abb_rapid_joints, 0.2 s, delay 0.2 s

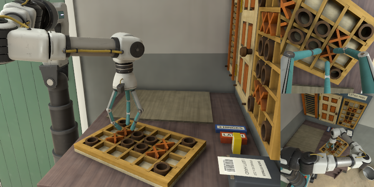R joints 69 73 -80 109 -98 83 64, 417 -327 61, -3 1 -100, -89 46 3, 37, tips 0 -25 200, 22 13 199, -21 13 199. Torso joints 442. Base. Camera 600 -1120 458, -15 93 -32, 99 14 -4
MoveAbsJ [69.0,72.9,-79.6,109.0,-97.9,83.4,63.7], vmax, fine, tool0;
g_MoveTo 37.2;
Set_thumb [0.0,-25.0,199.5];
Set_index [21.9,12.5,199.2];
Set_middle [-21.3,12.5,199.1];
Set_torso [442.1];
Set_base [0.0,0.0,0.0];

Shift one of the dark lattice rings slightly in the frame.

MoveAbsJ [71.5,83.6,-75.7,110.8,-93.0,87.1,54.6], vmax, fine, tool0;
g_MoveTo 50.8;
Set_thumb [0.0,-32.0,199.5];
Set_index [27.9,16.5,199.2];
Set_middle [-27.3,15.5,199.1];
Set_base [0.1,-0.2,0.0];
